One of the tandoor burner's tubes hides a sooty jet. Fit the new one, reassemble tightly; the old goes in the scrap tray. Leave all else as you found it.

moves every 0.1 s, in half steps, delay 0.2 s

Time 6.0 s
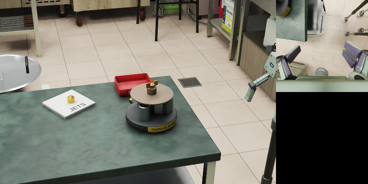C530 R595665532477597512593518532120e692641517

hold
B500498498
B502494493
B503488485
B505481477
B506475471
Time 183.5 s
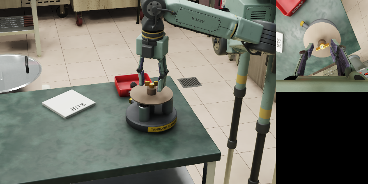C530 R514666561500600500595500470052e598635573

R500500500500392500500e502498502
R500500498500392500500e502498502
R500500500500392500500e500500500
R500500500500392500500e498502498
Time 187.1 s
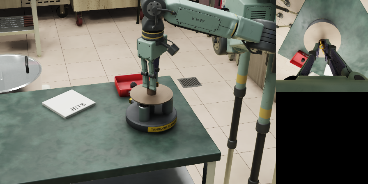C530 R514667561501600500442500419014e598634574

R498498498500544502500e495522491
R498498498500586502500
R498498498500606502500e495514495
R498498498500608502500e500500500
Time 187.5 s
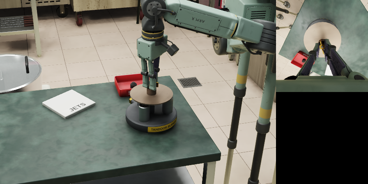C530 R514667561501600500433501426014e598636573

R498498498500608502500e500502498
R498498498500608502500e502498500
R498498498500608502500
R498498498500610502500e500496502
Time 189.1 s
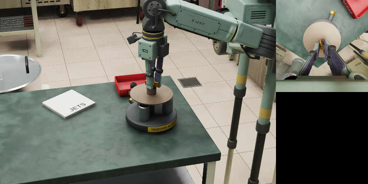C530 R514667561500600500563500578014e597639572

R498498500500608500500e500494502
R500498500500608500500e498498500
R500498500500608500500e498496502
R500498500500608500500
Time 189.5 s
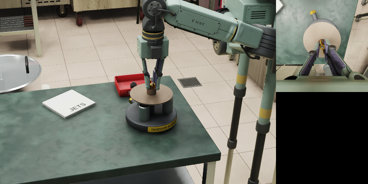C530 R514667561500600500599500512014e598638572

R500498500500606500500e498500500
R500498500500608500500e500494502
R500498500500606500500
R500498500500600500500
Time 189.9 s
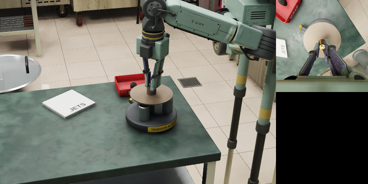C530 R514667561500600500579500438014e597639572

R500498500500564500500
hold
hold
hold
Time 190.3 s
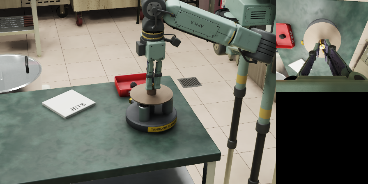C530 R514667561500600500525500403014e596641571

R500498498500500500538
hold
hold
hold
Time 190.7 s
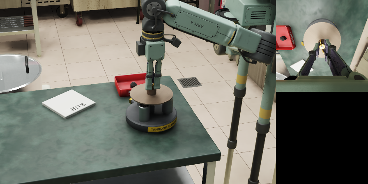C530 R514667561500600500523500403017e596641571

hold
hold
hold
hold
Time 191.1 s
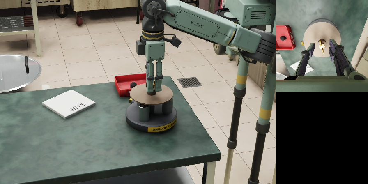C530 R514666561500600500523500403049e596641571

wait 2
R500500500500456500500
R500500500500412500500
R500500500500394500500e512466515
R500500502500390500500e508474511
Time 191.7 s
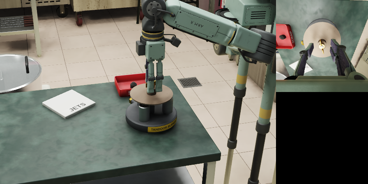C530 R514667561500600500534500406052e596641571

R500500500500392500500e503490504
R500500500500394500500e500500500
R500500500500390500500e500502500
R500500500500390500500e500498502
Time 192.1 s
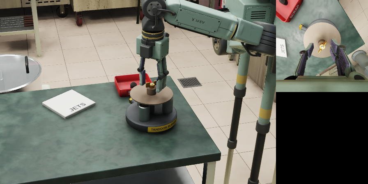C530 R514667561500600500590500456052e598636573

R500500500500390500500e500498500
R500500500500394500500e500498500
R500500500500392500500e500502498
R500500500500392500500e500504498
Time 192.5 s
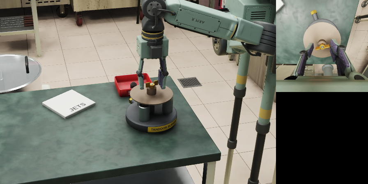C530 R514667561500600500594500533052e598636573

R500500500500394500500e500502500
R500500500500392500500e504496503
R500500500500392500500e502496502
R500498500500390500500e500500500
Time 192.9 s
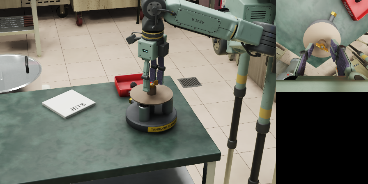C530 R514667561500600500543500590052e598636573

R500500500500394500500e498504498
R500500500500392500500e500504498
R500500500500390500500e500500500
R500500500500392500500e500500500
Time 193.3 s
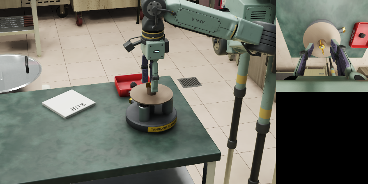C530 R514667561500600500467500594052e598636573

R500500500500392500500e500498502
R500500500500392500500e500498500
R500500500500390500500e500500500
R500500500500392500500e500502500
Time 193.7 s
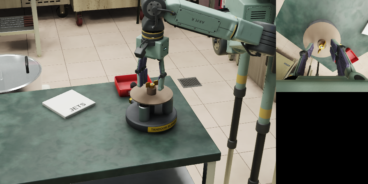C530 R514667561500600500410500544052e598636573

R500500500500392500500e500506498
R500500500500390500500e500500500
R500500500500390500500e500500500
R500500500500392500500e500500500
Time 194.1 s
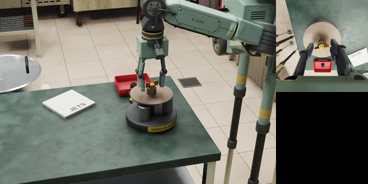C530 R514667561500600500406500467052e598636573

R500500500500390500500e500500500
R500502500500398500500e500502498
R500502500502434500500
R500500500502476500500
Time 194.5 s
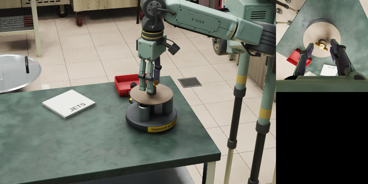C530 R514667561500600500457500410052e598636573

R500500500500496500500
hold
R500500500500500500460
R500500500500500500460
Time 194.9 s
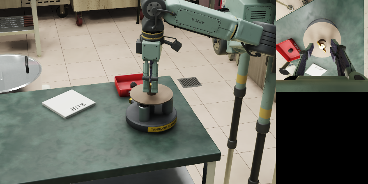C530 R514667561500600500485500401052e598636573

R500500500500500500460
R500500500500500500460
R500500500500500500463
hold
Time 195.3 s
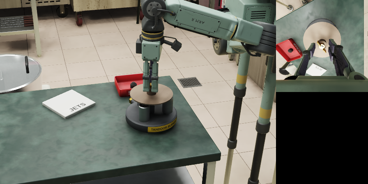C530 R514667561500600500485500401037e598636573

hold
hold
hold
hold
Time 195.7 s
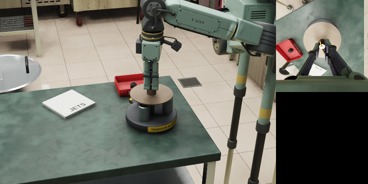C530 R514667561500600500485500401015e598636573

hold
hold
R500506498500516500500e504500501
R500510498500536500500
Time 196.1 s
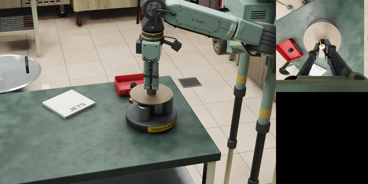C530 R514667561500600500485500401014e598636573

R500512498500566500500e504506499
R500512498500592500500
R500512498500608500500
R500512498500610500500e501510496
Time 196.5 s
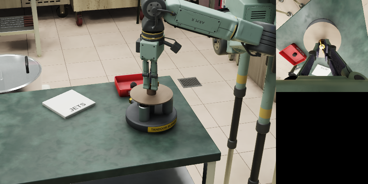C530 R514667561500600500453500412014e598637573

R500512498500610500500e504506497
R498512498500610500500e499512494
R498512498500612500500e502506498
R498512498500612500500e502506498
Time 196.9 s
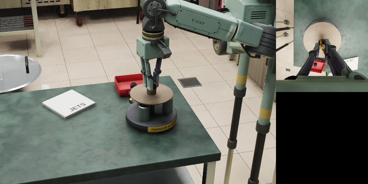C530 R514667561500600500408500460014e598638572

R498512498500608500500e502500500
R498512498500608500500e500504498
R498512498500610500500e500504498
R496512499500610500500e500500500
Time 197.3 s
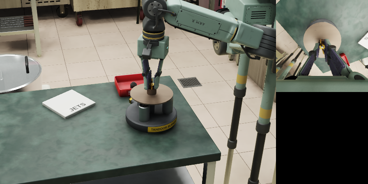C530 R514667561500600500407500537014e598638572

R496512499500612498500
R496512501500610498500e500504498
R496512501500612500500e500506498
R496512501500612500500e502500500
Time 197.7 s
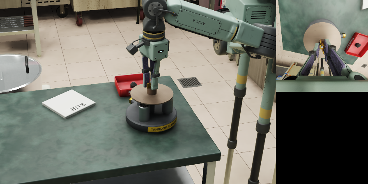C530 R514667561500600500460500592014e598638572

R496512501500614500500e502504500
R498512500500610500500e502506498
R498512500500612500500e502502500
R498512502500612500500e499508496
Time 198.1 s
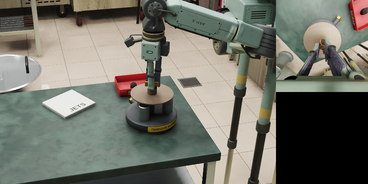C530 R514667561500600500536500593014e598638572

R498512502498610500500e502506498
R498514502498612500500e502504498
R498514500500600500500e501512496
R498514500500584500500e504506497
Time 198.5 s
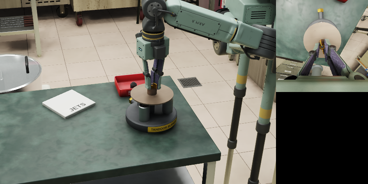C530 R514667561500600500592500540014e598638572

R500514500500568500500e506494503
R500514500500550500500
R500514500500530500500
hold
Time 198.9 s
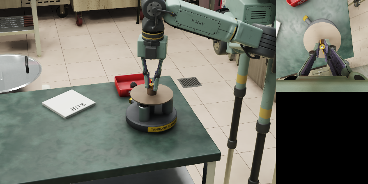C530 R514667561500600500598500481014e598637573

hold
R500514500500516502500
R500514500500528500500
R500514500500534500500
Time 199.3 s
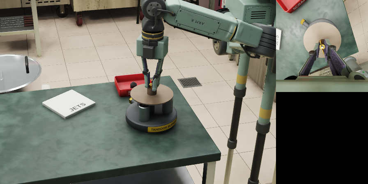C530 R514667561500600500595500469014e597637573

R500514500500532500500
R500514500500522500500
hold
hold
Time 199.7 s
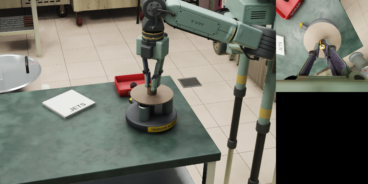C530 R514667561500600500588500452014e597639572

R500514500502514500500
R500514500502524500500e506496501
R500514500500528500500e511484507
R500514500500528500500e509492505
